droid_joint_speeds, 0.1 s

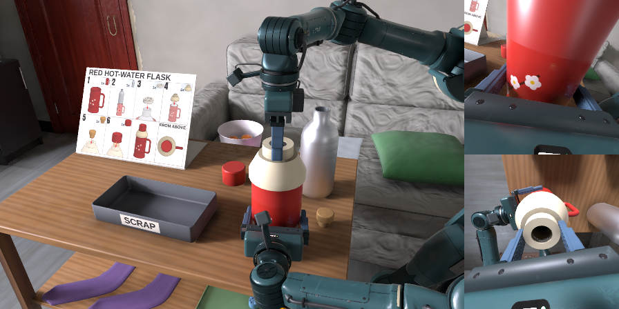R joints 107 11 -97 68 -73 93 -114, 526 -29 262, 0 0 -100, -16 -99 0, 60. L joints 51 14 -55 47 137 -75 79, 525 -31 90, -18 -98 -6, -98 18 -1, 105. Torso joints 341. Base. Camera 620 603 596, -1 -88 -48, -100 3 -4

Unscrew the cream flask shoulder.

[-0.09, 0.02, 0.16, 0.02, -0.13, 0.08, -1.82, 0.54, 0.00, 0.00, 0.00, 0.00, 0.00, 0.00, 0.00, 0.13, 0.000, 0.000, 0.000, 0.00]
